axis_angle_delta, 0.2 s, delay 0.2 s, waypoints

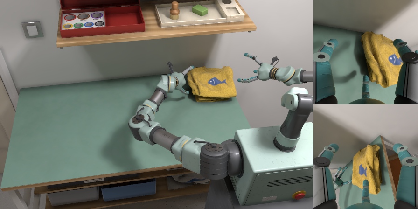R 709 -175 938, 78 50 -38, -36 -14 -92, 140, tips 0 -78 147, 68 39 147, -67 39 147. L 730 167 892, 71 -50 -50, 13 -61 78, 141, tips 0 79 147, 68 -39 147, -68 -39 147. Base. Camera -551 503 1993, 70 -11 -70, -14 -99 1

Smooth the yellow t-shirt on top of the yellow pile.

right position: 0.0 0.0 0.0; rotation: -0.01 -0.47 -0.88 0.9; gripper: 14.0; thumb: 0.0 -0.1 0.0; index: 0.0 -0.1 0.0; middle: 0.0 0.0 0.0
left position: 0.1 0.0 -1.0; rotation: 0.66 -0.07 -0.74 0.4; gripper: 14.1; thumb: 0.0 0.0 0.0; index: 0.0 0.0 0.0; middle: 0.0 0.0 0.0
base: 0.0 0.0 0.0
